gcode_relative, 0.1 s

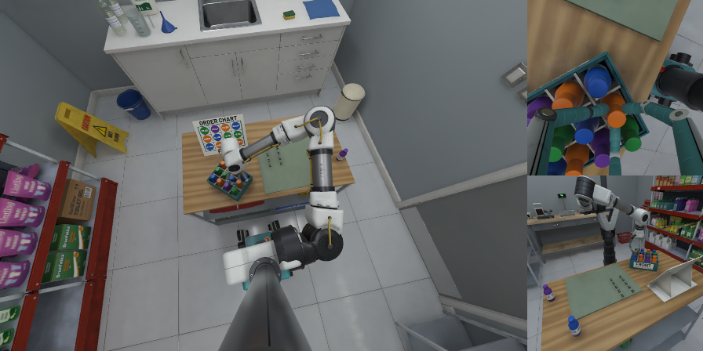R 421 38 913, -15 4 -99, -96 24 16, 20, tips 0 -16 199, 14 9 199, -15 9 199. Base. Camera 63 -18 1854, 36 -9 -93, -24 -97 0

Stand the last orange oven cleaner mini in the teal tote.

G91 G1 X0.0 Y0.0 Z0.0 A0.0 B0.0 C0.0 S7.8
M100 (thumb) 0.0 -3.6 1.0
M100 (index) 5.1 2.5 1.5
M100 (middle) -5.0 2.1 1.5
